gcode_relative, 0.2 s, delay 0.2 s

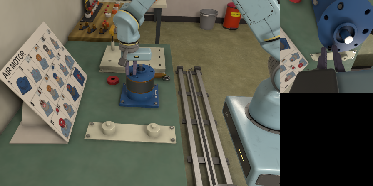R 535 -158 113, 0 0 -100, -99 -10 0, 14. Base. Camera 463 624 574, 3 -81 -58, -100 -5 2

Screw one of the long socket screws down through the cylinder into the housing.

G91 G1 X-2.4 Y2.5 Z0.1 A0.0 B0.0 C25.0 S14.3
